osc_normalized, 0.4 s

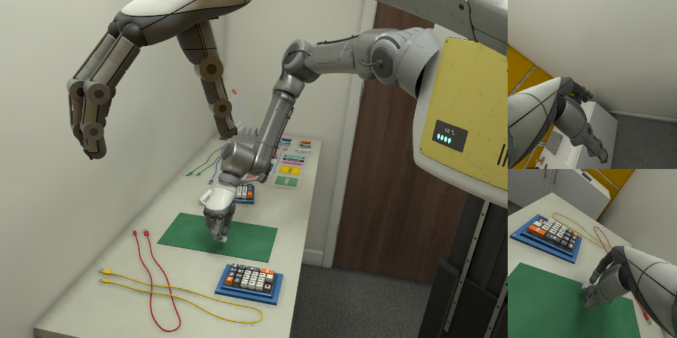R 333 -524 48, -2 -1 -100, 82 58 -2, 1, tips 18 39 123, 19 63 125, 7 48 68, -11 45 61. L 674 35 576, 0 0 -100, -100 0 0, 104, tips 9 10 133, 25 -112 135, 6 -113 135, -11 -113 131. Base. Camera 784 388 697, -47 -79 -39, -87 48 7

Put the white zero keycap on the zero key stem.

[-0.051, 0.344, 0.029, 0.005, -0.001, 0.715, 1.00, 0.000, 0.000, 0.000, 0.000, 0.000, 0.000, 0.000, 0.006, -0.007, 0.000, 0.008, -0.008, 0.003, 0.000, -0.001, 0.000, 0.000, 0.000, -1.00, 0.000, 0.000, 0.000, 0.000, 0.000, 0.000, 0.000, 0.000, 0.000, 0.000, 0.000, 0.000, 0.000, 0.000, 0.000]
